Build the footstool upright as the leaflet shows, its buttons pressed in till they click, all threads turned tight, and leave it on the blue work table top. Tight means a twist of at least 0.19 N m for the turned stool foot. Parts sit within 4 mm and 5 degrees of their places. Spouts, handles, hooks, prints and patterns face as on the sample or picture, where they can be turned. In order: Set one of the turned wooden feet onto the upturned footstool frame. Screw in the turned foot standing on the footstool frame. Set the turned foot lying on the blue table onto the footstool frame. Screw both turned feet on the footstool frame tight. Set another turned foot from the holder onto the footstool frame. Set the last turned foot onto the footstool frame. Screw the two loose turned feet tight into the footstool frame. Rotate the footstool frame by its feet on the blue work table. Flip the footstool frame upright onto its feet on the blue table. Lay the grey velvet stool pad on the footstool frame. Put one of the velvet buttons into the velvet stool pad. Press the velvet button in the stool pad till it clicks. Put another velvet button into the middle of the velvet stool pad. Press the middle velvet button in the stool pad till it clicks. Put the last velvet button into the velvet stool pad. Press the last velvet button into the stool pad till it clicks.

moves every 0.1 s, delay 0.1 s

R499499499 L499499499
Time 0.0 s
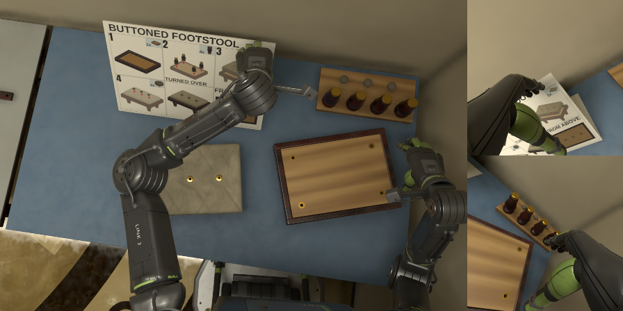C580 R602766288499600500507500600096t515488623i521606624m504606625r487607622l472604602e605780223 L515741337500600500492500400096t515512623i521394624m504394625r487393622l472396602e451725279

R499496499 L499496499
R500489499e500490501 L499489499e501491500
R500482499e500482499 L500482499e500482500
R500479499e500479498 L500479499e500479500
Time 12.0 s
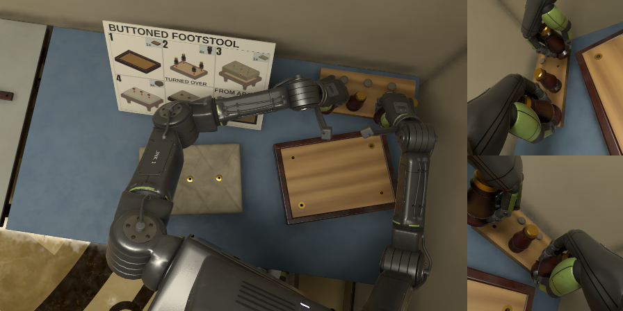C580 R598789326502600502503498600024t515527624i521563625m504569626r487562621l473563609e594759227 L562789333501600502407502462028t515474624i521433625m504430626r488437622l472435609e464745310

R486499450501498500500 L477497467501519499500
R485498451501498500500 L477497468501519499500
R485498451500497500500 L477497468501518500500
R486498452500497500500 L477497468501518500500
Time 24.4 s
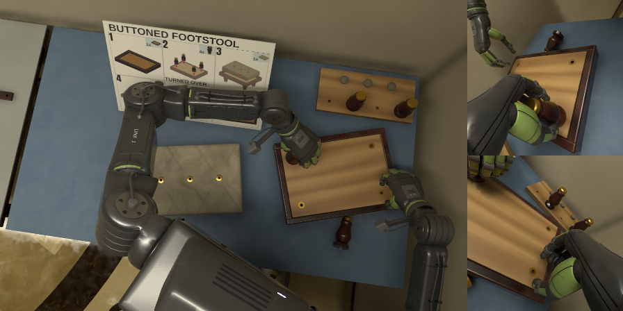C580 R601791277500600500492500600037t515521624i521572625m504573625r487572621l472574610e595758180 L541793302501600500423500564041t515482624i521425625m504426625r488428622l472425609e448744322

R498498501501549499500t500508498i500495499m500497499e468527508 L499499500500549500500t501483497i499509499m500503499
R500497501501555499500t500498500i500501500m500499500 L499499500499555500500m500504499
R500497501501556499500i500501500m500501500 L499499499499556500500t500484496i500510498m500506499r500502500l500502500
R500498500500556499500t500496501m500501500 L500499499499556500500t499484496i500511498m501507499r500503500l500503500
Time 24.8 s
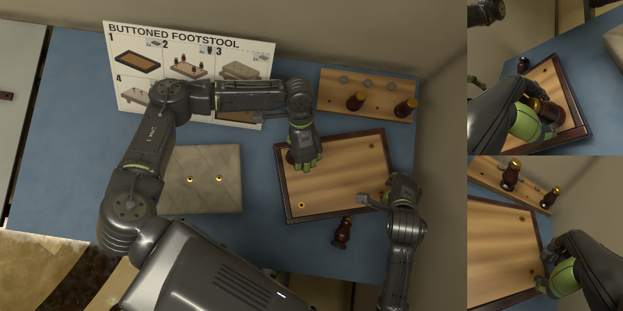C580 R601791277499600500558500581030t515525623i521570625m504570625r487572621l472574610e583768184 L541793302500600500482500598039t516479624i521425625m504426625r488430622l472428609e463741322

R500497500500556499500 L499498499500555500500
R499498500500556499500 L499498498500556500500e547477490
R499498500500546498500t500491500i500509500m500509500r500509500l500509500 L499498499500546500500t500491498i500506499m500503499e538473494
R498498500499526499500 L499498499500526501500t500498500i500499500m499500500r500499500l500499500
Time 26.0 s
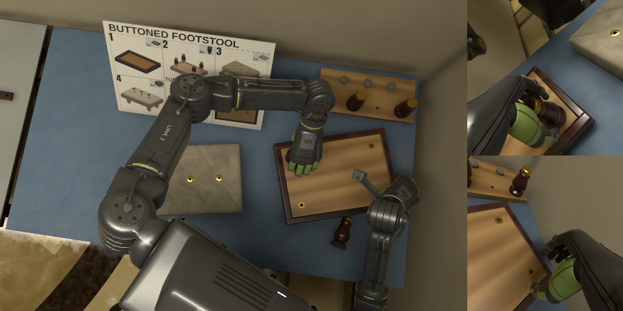C580 R601792277500600499575500566052t515514624i521580625m504580625r487581621l472583609e574774192 L541793302500600500504500600053t515487624i521420625m504419626r488419622l472418609e475734323

R498499499500445501500t500506500i500495500m500495500r500495500l500494500 L499500500500445500500t500494500i500505500m500505500r500505500l500504500
R499499498500447501500 L499499500500447499500e453503505
R500499499501454502500i500495500l500494500 L499499499500454499500i500505500m500505500r500505500
R501498499501473501500t500504500i500495500m500496500r500495500l500496500 L499498499500473499500t500496500i500505500m500506500r500505500l500504500
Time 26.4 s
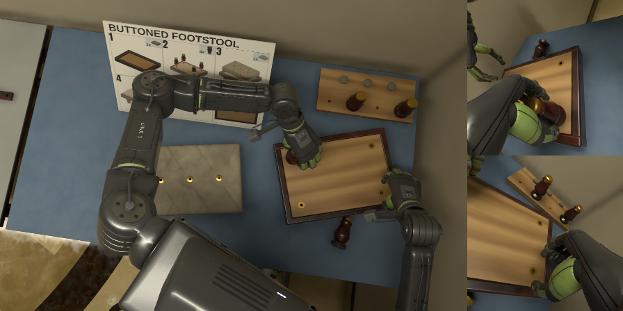C580 R600792277501600499506501600043t515518624i521576625m504576625r487577621l472577609e591762180 L541793302500600500432499573044t515482624i521424625m504424626r488423622l472421609e454737326

R500498500501490501500t500503500m500496500 L499499499500490499500t500496500i499500500r500505500l500504500
R499499500500499500500i500499500m500499500r500496500 L499500500500499499500t500501500i500501500m500501500r500505500l500505500
R499499500500508500500t500499500i500499500m500499500r500499500 L499500500500508500500t500494499i500504499m500501499r500504500l500505500
R498499500500526500500t500503500i500498500r500499500e484514500 L498500500500526500500t501487498i500508499m501503499
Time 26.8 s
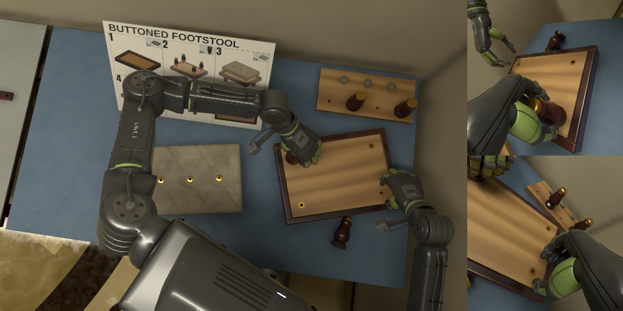C580 R601791277500600500492500600037t515521624i521572625m504573625r487572621l472574609e595758180 L541793302501600500422500563041t515482624i521425626m504426626r488429622l472426609e449737326

R499498500500542500500t500499500i500501500m500501500 L499499500500543500500t501483496i500510498m501504498
R499498501501552499500t500507499i500497500m500499500 L499499499499552500500m501505499
R500498501501555498500t499500500i500501500m500501500 L499499499499555500500t500484497i499511498m500506499r500502500l501502500
R500497500501556498500t500506499i500497500m500498500 L499498499500555500500
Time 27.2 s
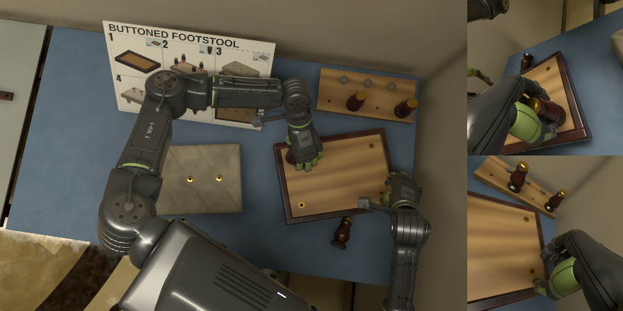C580 R601792277500600500551500586033t515524624i521571625m504573625r487572621l472574609e586766182 L541793302500600500474500597038t516479624i521426625m504426625r488431622l472429609e461736325

R500497500500557499500t500498500i500501500 L499498499500556500500e553487488
R499497500500556499500 L499498499500556500500
R499497500500552499500t500491501i500507500m500506500r500506500l500506500 L499498499500552500500t501487498i500507499m500504499
R499498500500534499500t500489501i500509500m500509500r500509500l500509500 L499498499500534500500t500496500i500502500m500501500
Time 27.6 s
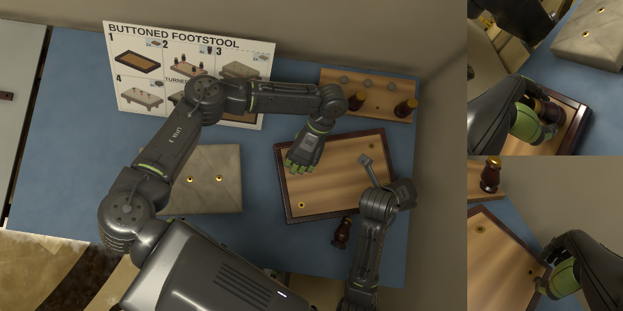C580 R601791277499600500598501521033t515523624i521571625m504571625r487572621l472574609e570775199 L541793302500600499553501585038t515480624i521427625m504427626r488432622l473430610e482732321

R499498500499514499500i500508500 L499499499500514500500t500501500i500498500m500498500r500499500l500499500
L499499499501503500500t499503500i500496500m500496500r500496500l500496500
R498499499500495500500 L499499499501495500500t499504500i500495500m500494500r500494500l500494500
R499500499500476500500 L499500500501476500500t499506500i500495500m500493500r500488500l500488500
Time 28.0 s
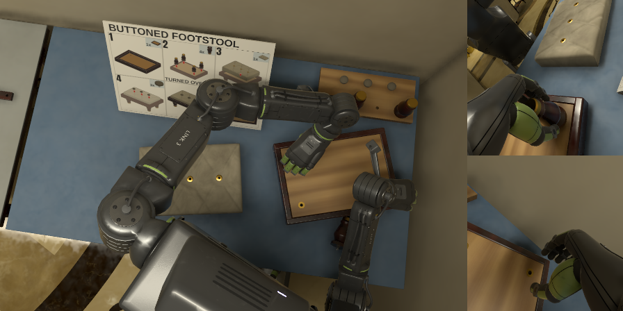C580 R601791277500600500600500501052t515514625i521580625m504580625r487580621l472583609e565776208 L541793302500600499569501573044t516483625i521424625m503425626r488430622l473428610e489731318

R499500499500456500500 L499500500501456500500t499504500m501496500e468507513
R498500499499446500500 L499499500501446500500
R498499499499444501500 L499499500500444499500
R498500499500444501500 L498500500500444499500e447510512
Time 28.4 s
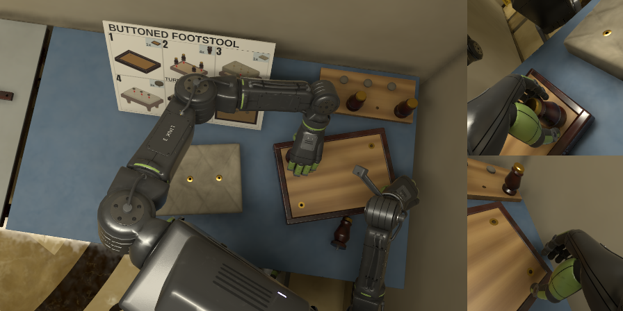C580 R601792277500600499580500560052t515513625i521580625m504580625r487580621l472583609e573774194 L541793302500600500513500599053t515487625i521420625m504420626r488420622l473418610e477733322

R498499499500444501500t500506500i500495500m500495500r500495500l500494500 L498499500500444499500t500493500i500505500m500506500r500505500l500504500
R498499498500446501500 L499499500500446499500l500509500
R500498499501449502500t500506500i500495500l500494500 L499499499500449499500t500493500i500505500m500506500r500505500l500503500
R500498499501465501500t500505500i500495500m500496500r500495500l500495500 L499499499500465499500t500495500i500505500m500505500r500505500l500503500e474499502
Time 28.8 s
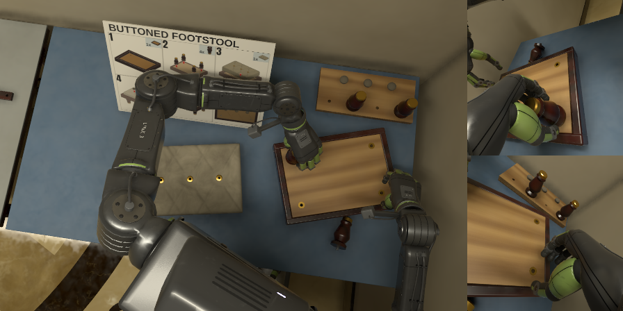C580 R600792277501600499513501599043t515518625i521576625m504576625r487576621l472578609e590763181 L541793302500600500437500578043t515482625i521424625m504425626r488424622l473423610e456737326

R500498500501484501500t500501499i500499500m500500501 L499499499500484499500t501496499i500502500m500502499r500506500l500504500
Rt500506499i500497500m500498500 L499499500t501489498i500504499m500503499
R500499500500499500500t500501500i500499500m499500500 Lt502483496i500507498m500504498
Rt500508499i500496499m500498499 Lt502483496i500508498
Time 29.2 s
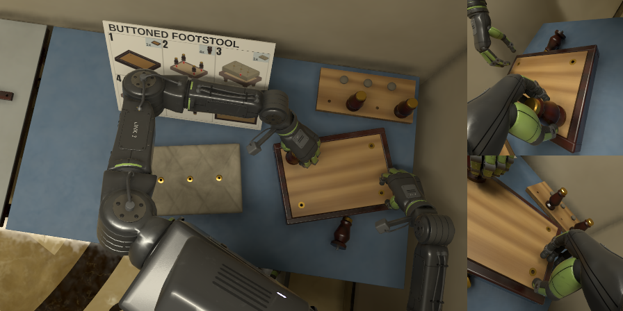C580 R601791277500600500490500599036t515522624i521573625m504574625r487572621l472574609e596757180 L541793302500600500421500561040t515480624i521425625m504426626r488430622l473427610e449737326

R499499499t499500500i500499500m500499500 Lt502483496i499509498m500506498r500502500l500502500
Rt500506499i500496500m500497500 Li499510499
Rt500496501i500501501 Lt502484497
Rm500499500
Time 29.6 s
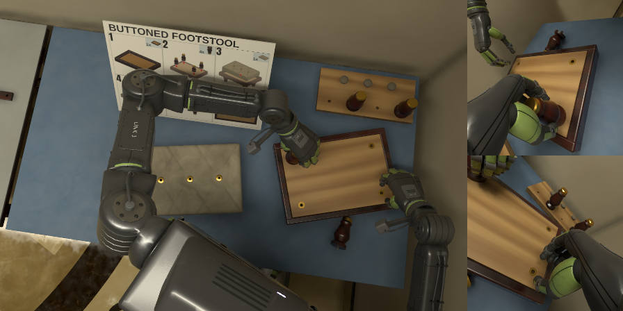C580 R601791277500600500489500599029t515526624i521570625m504572625r487572621l472574609e596757180 L541793302500600500421500562038t515479624i521425625m504426625r488432622l473429610e449737326

Ri500502500 L500498498
hold
hold
Lt502484497i500508499
Lt502485497i500507499
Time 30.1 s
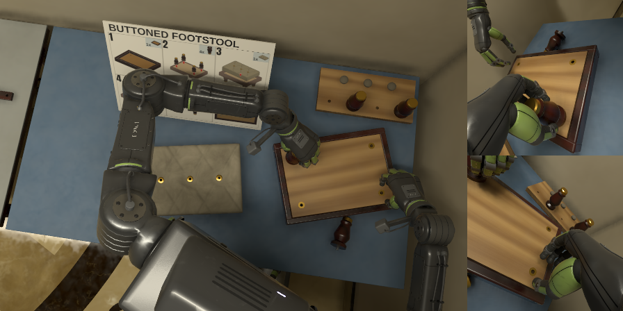C580 R601791277500600500489500599034t515522625i521571625m504572625r487572621l472574609e596757180 L541793302501600500421500562038t515480624i521426626m504427625r488432622l473429610e449737326

Lt502486497m500504499
hold
Li499506499
Rt500498500i500502500m500502500r500502500l500502500 Lt502488498m500503500
Rt500488500i500512500m500512500r500512500l501512500 Lt501495499i500503499m500501500
Lt500501500i501500500m500499500
Lt500502500i500497500m500497500r500497500l500497500
Rr500503500 Lt500504500i500495500m500495500r500495500l500495500
Lt500510500i500490500m500491500r500485500l500485500
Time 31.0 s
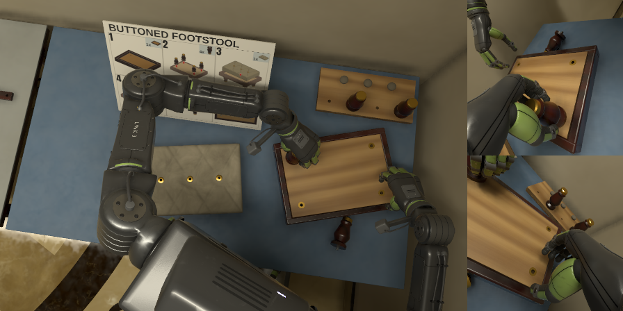C580 R601791277500600500489500599056t515511625i521583625m504583625r487583621l473585609e596757180 L541793301501600500421500562042t514482624i521425625m504426625r488431622l473429610e449737326

Lt501510500i500493500
Lt501505500l500491499
hold
hold
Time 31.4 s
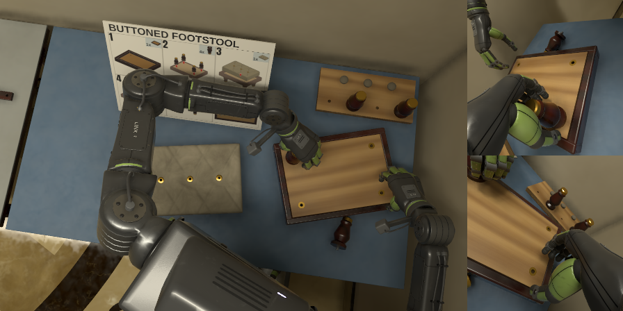C580 R601791277500600500489500599058t515510625i521583625m504583625r487584621l473585609e596757180 L541793301501600500421500562059t515491625i521417625m504417625r488417622l472415610e449737326

Lt500499500
L499499500
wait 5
R499490500 L499491499
R499479500 L499479499
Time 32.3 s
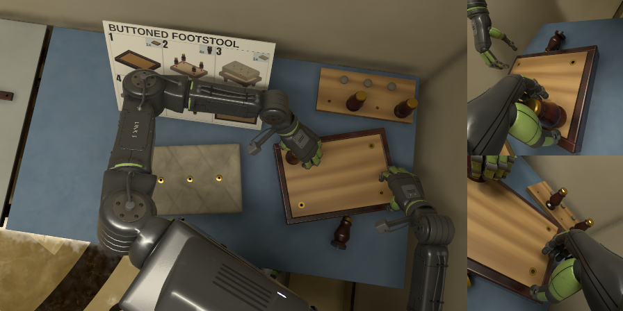C580 R601791277500600500489500599058t515510625i521583625m504583625r487584621l473585609e596757180 L541793301500600500421500562058t515490624i521417625m504417625r488417622l472414609e449737326

R499470499 L499470500
R500466499 L499466500
R499467499 L499468500
R499472500 L499472500
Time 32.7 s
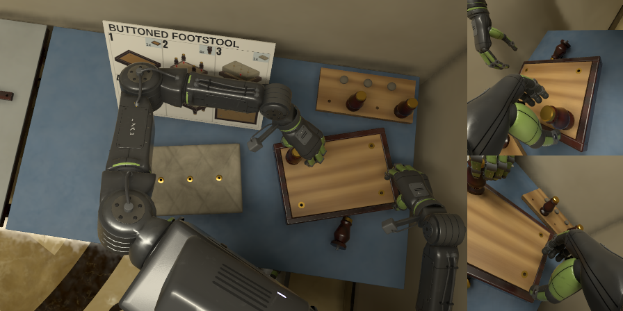C580 R601779277500600500489500599058t515510625i521583625m504584625r487584621l473585609e599754181 L541780301501600500421500562058t515490624i521417625m504417625r488417622l472414609e449732328

R499482500 L499481500
R499492500
hold
R499499499
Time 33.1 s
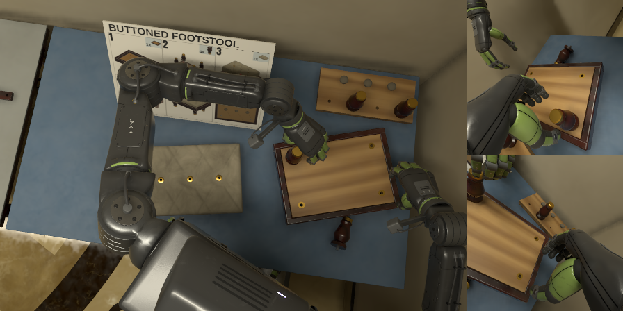C580 R601773277500600500489500599058t515510625i521583625m504584625r487584621l473585609e602752183 L541774302501600500421500562058t515490624i521417625m504417625r488417622l472414609e449729329

hold
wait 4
R490504501502503500500 L500495499501499501500
R483510502503505499500 L500493499502499502500
R487511501503503499500 L499498499501500501500
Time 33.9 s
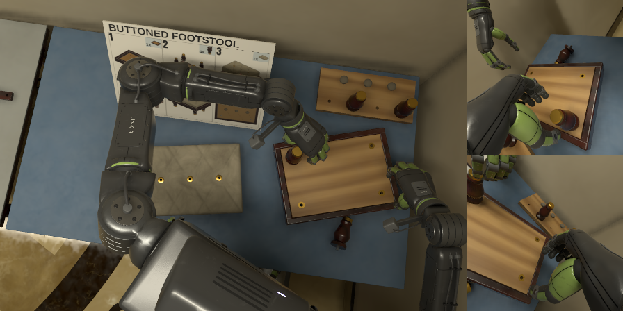C580 R598774277500600501492499600058t515510625i521583625m504584625r487584621l473585609e601753183 L541773301500600501421499561058t515490624i521417625m504417625r488417622l472414609e449729329

R497508500501500500500 L497506501
R507502499499497500500 L496509501498500499500
R513497498497496500500 L497508501
R510496498
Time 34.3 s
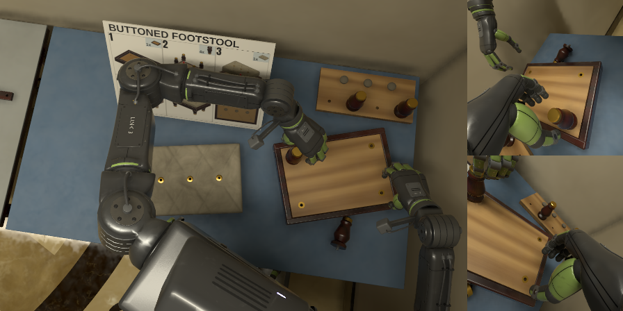C580 R599777277501600502491498600058t515510625i521583625m504584625r487584621l473585609e599754181 L540776302499600500421500561058t515490624i521417625m504417625r488417622l472414609e449729329

R504497499499499500500 L499500500
hold
hold
hold
hold
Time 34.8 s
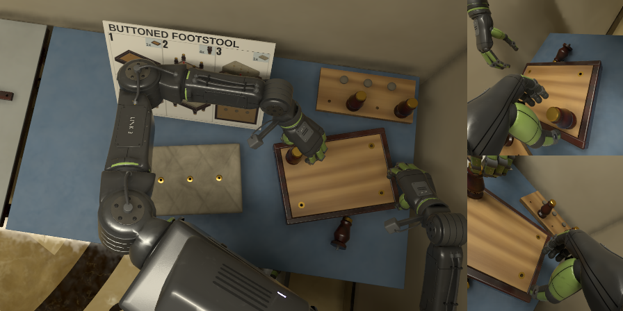C580 R601776277500600500489500599058t515510625i521583625m504584625r487584621l473585609e601753182 L540776302500600500421500561058t515490624i521417625m504417625r488417622l472414609e448730329

R498508500 L499508499
R498516500 L500516499500500499500
R498521500 L499522498
R499522500t500501500r500497500l500498500 L499524499t500499500r500502500l500503500e501508496
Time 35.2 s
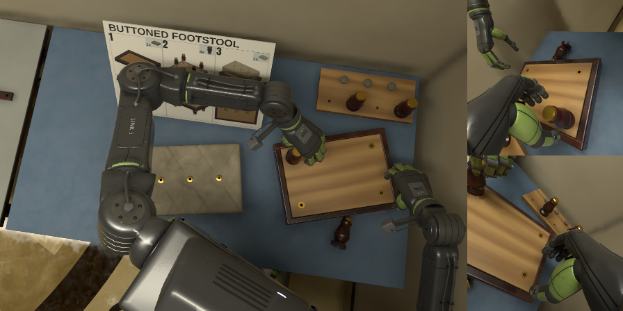C580 R600781277500600500489500599058t515510625i521583625m504584625r487584621l473585609e600754182 L540781302500600500421500561058t515490624i521417625m504417625r488417622l472414609e448732328

R499521499t500507499i500497500m500498500 L499523499t500493500i500503500m500502500
R499517499t500502500i500498500m500497500 L499519500t500499500i500501500m501500500l500502500
R499514499t500508499i500495500 L498515500t500491500i500505500m500503500
R499510500500500500500t500498500i500499500m500499500 L499511499t500501500i500501500m500501500
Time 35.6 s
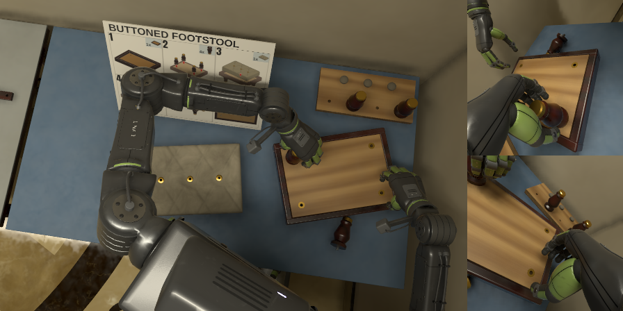C580 R600790277500600500490500599052t515514624i521581625m504581625r487581621l473583609e597756180 L540791302500600500421500561054t515486625i521418625m504418625r488418622l472417609e448735327

R499505500 L499506499
hold
Ri500501500 L499499500
Rt500505500i500495500m500495500r500495500l500495500 Lt500496500i500505500m500505500r500505500l500506500
hold
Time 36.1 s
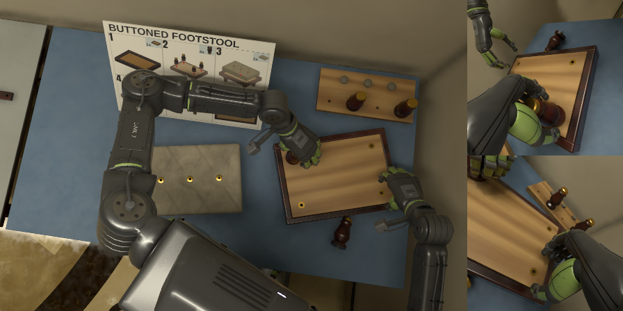C580 R601792277500600500490500599053t515513624i521580625m504581625r487581621l473583609e596757180 L540793302500600500421500561053t515487624i521420625m504419625r488418622l472417609e448737326

Ri500495500m500495500r500495500l500495500 Lt500495500i500505500m500505500r500505500
Rt500504500i500495500m500495500r500495500l500495500 Lt500496500i500505500m500505500r500505500l500505500
Rt500504500i500495500m500495500r500495500l500495500 Lt500496500i500501500m500505500r500505500l500506500
Ri500495500m500495500r500495500l500495500 Lt500496500m500505500r500505500
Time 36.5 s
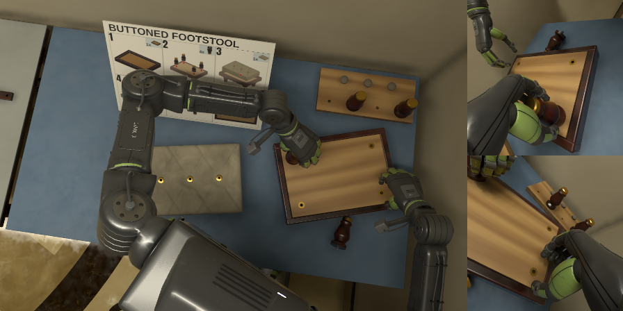C580 R601792277500600500490500599042t515518624i521574625m504575625r487575621l473577609e596757180 L540793302500600500421500561043t515482625i521424626m504424625r488424622l472423609e448737326

Rt500504500i500495500m500495500r500495500l500495500 Lt500499500i500502500m500501500r500505500l500504500
Rt500504500i500495500m500495500r500496500l500495500 Lt500491498i500507499m500502499
Rt500504500i500495500m500495500r500495500l500495500 Lt501482496i499511498m500505498
Rt500504500i500495500m500495500r500496500l500495500 Lt502477494i499513497m500507498
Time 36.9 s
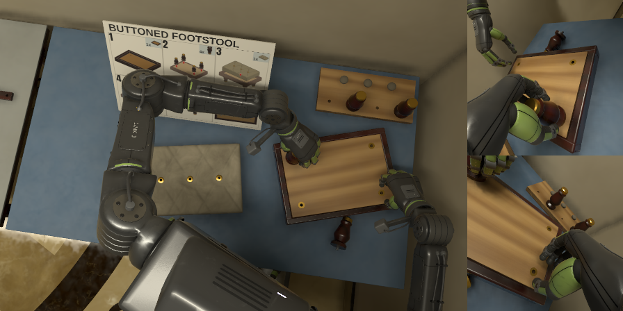C580 R601792277500600500490500599031t515522624i521568625m504569625r487569621l473571609e596757180 L541793302500600500421500561040t515480625i521425626m504426626r488430622l472429609e448737326

Rt500504500i500495500m500495500r500496500l500495500 Li499513497
Rt500504500i500495500m500495500r500496500l500495500 Lt501485497i500511498r500502500l500501500
Rt500504500i500495500m500495500r500496500l500495500
Rt500505500i500495500m500495500r500496500l500495500
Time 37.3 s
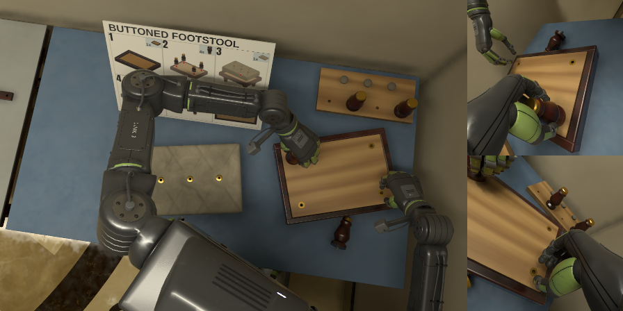C580 R601792277500600500490500599020t515527624i521562625m504562625r488564621l473565609e596757180 L540793302500600500421500561038t515478624i521426625m503426625r488431622l472430609e448737326

Rt500505500i500495500m500495500r500495500l500495500
Rt500505500i500495500m500495500r500495500l500495500
Rt500505500i500495500m500495500r500495500l500495500
Rt500505500i500494500m500495500r500495500l500495500
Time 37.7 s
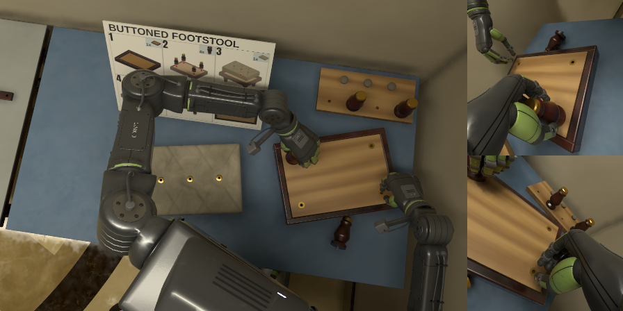C580 R601792277500600500490500599009t515533624i521556626m504556625r487558621l472558609e596757180 L540793302500600500421500561038t515479624i521426625m503426625r488433622l472430609e448737326

Rt499505500m500496500r500495500l500496500
Rt499505500m500497500r500495500
Rt500505500r500497500
hold
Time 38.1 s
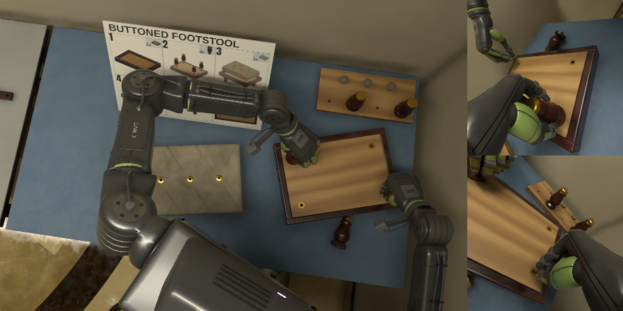C580 R601792277500600500490500599000t515538625i521551626m504551626r487552622l472553609e596757180 L540793302500600500421500561038t515479624i521426625m503426625r488433622l472430609e448737326

Rt501507498i500496498m500498499
Rt501511496i500494497m500497498
Rt501505498i500497498m500499499
Rt501503499i499497499
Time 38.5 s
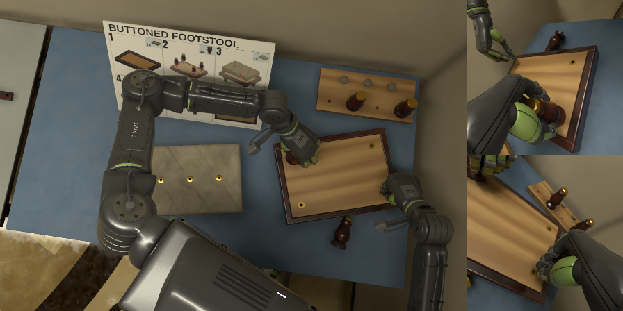C580 R601792277500600500490500599000t515542624i521551625m504550625r487551622l472553609e596757180 L540793302500600500421500561038t515479624i521426625m503426625r488433622l472430609e448737326

hold
hold
R499498504498503499500
R500496509495506498500
R500495514492509497500
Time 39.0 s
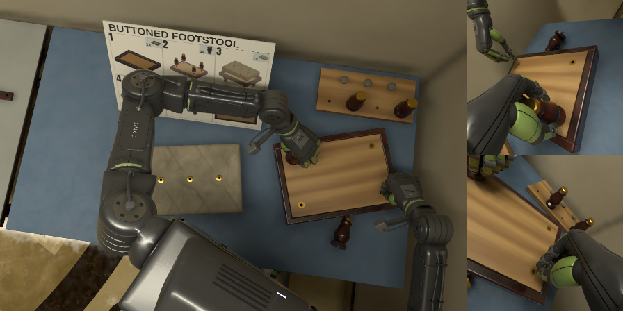C580 R601792278500600499491501600000t515541624i521551626m504550625r487551622l472553609e596757181 L540793302500600500421500561038t515479624i521426625m503426625r488433622l472430609e448737326

R501494517489512496500
R501494518489513496500
R501493519489514496500t500503499i500497499
R501494518488514496500
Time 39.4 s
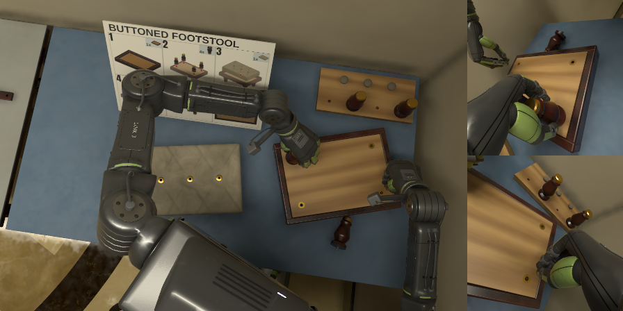C580 R601790284503599484507516599000t515541624i521551626m504550625r487551622l472553609e596758195 L540793302500600500421500561038t515479624i522426625m503426625r488433622l472430609e448737326

R501493518488513496500
R501494518489513496500
R501494519489513496500
R502494518489513496500
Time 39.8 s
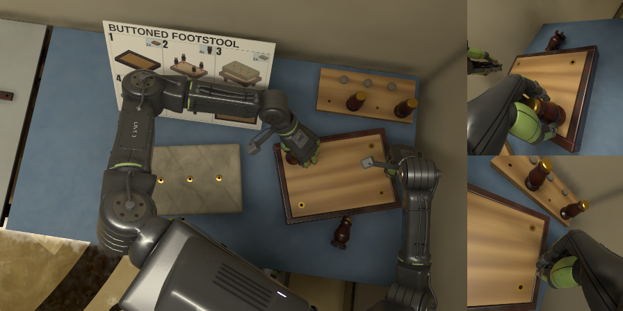C580 R602788291503594466528532591000t515541624i521551626m504550625r487551622l472553609e595756212 L540793302500600500421500561038t515479624i522426625m503426625r488433622l472430609e448737326

R502494517490512496500
R501495513492509496500
R500496509495506497500 Lt501483496i499512498m501507498
R500497504497503499500 Lt501480495i499513497m501508498
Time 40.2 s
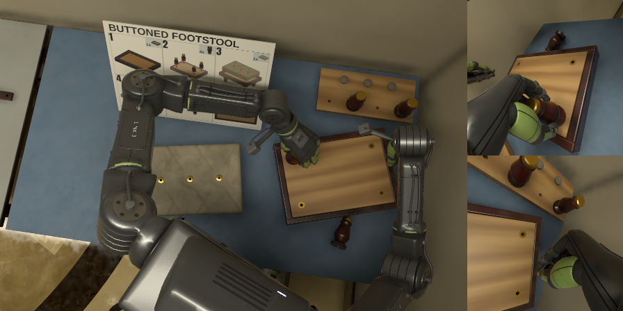C580 R602786298501588452544543579000t515541624i521551626m504550625r487551622l472553609e592752228 L540793302500600500421501561038t515479624i522426625m503426625r488433622l472430609e448737326

Lt501478494i499515497
R499499499500500500500
hold
Lt501483496i499512497m501507498
Re509492498 Lt501486497i499511498
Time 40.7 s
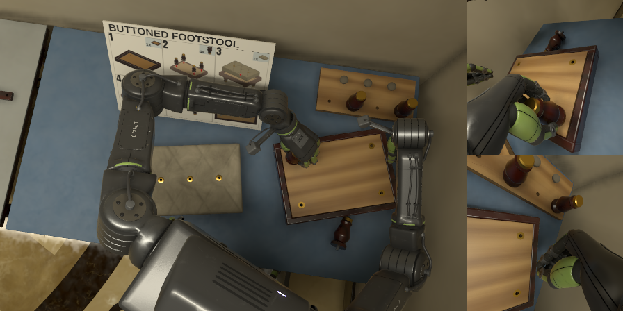C580 R602785299500586450547544576000t515541624i521551626m504550625r487551622l472553609e591750231 L540793302500600500421501561037t515478624i521426626m504426625r488433622l472430609e448737326

Re518483496
R500499499e521478496 Lt501483496i499513498
R500500498e519477497 Lt501481495i499514497m500508498
Re518476498
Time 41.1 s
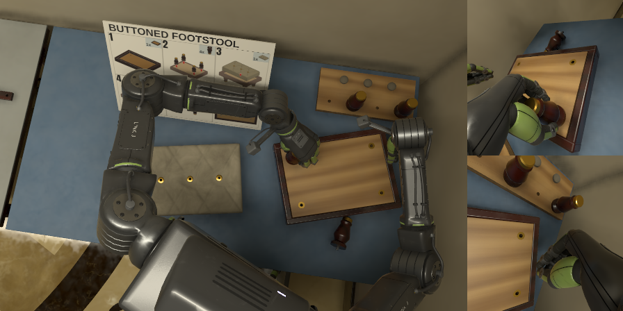C580 R602786299501586450547544577000t515541624i521551626m504550625r487551622l472553609e597745229 L540793302500600500421501561038t515478624i521426626m504426625r488433622l472430609e448737326

Re516474500
Re514474501 Lt502480495
R500499499e513473502 Lt501482496i500513498
Re511473503 Lt502480495i500514497
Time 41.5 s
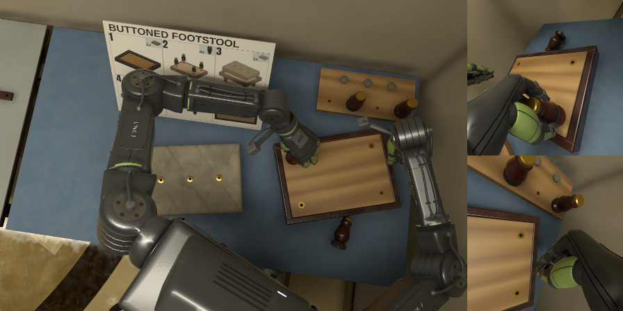C580 R602786299501587450547544577000t515541624i521551626m504550625r487551622l472553609e604734229 L540793302500600500421501561037t515478624i521426625m504426625r488433622l472430609e448737326

Re509472504 Lt502479495m501508498
R500498499e507473505 Lt501482496i499513497
R500499498e505474506 Lt501486497i499511498m500507498
Re503473507 Lt501484497
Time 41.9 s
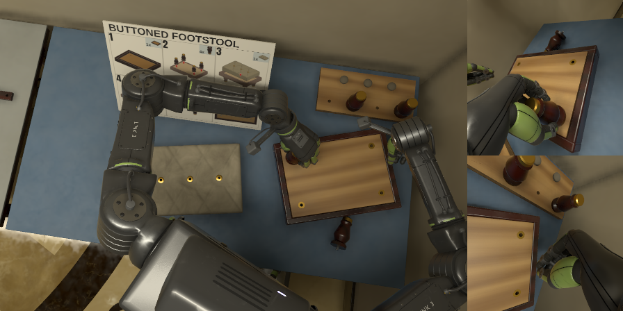C580 R602786299501587450547544577000t515541624i521551626m504550625r487551622l472553609e609722230 L540793302500600500421501561037t515478624i522426626m504426625r488433622l472430609e448737326

R499499499500501500500e501472509 Lt501485497
Re499472511
Re498472510
R500498499e497473509 Lt501483496i499512497
